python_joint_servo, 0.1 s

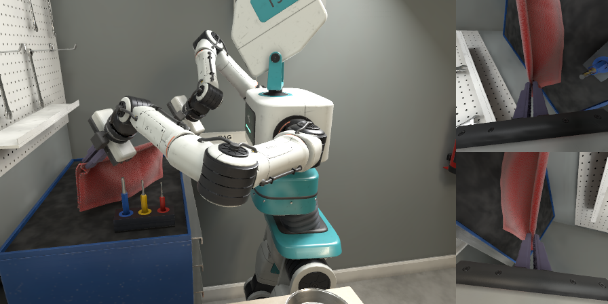R joints 137 2 -109 115 95 -98 48, 431 -90 181, 62 -49 -62, 49 -38 79, 7. L joints 98 53 -84 108 81 -51 -68, 596 120 180, 62 -49 -62, -49 38 -79, 5. Torso joints 389. Base. Camera 289 948 477, -7 -95 -32, -100 8 1
right.servo_j([2.398, 0.037, -1.910, 2.007, 1.655, -1.718, 0.842])
right.gripper.move(0.007)
left.servo_j([1.713, 0.927, -1.464, 1.876, 1.418, -0.891, -1.185])
left.gripper.move(0.005)
torso.move(0.389)
base.move(0.000, 0.000, 0.000)

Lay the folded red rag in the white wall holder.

right.servo_j([2.401, 0.037, -1.907, 2.013, 1.656, -1.720, 0.847])
right.gripper.move(0.000)
left.servo_j([1.714, 0.929, -1.463, 1.884, 1.410, -0.891, -1.177])
left.gripper.move(0.000)
base.move(-0.037, 0.001, -0.054)
